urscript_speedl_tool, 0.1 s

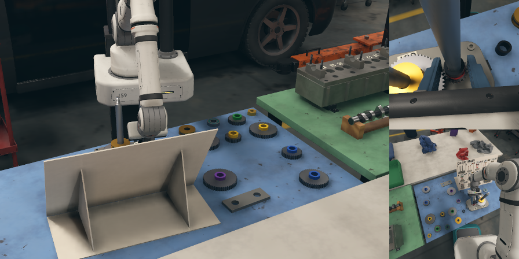R -144 824 1445, -19 67 72, 97 0 26, 38. Base. Camera 902, 1 48 88, 100 -2 0

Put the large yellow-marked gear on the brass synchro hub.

speedl(in_tool([-0.006, 0.000, -0.020, 0.00, 0.00, 0.00]), a=5)
rq_move(166)
set_base([0.000, 0.000, 0.00])
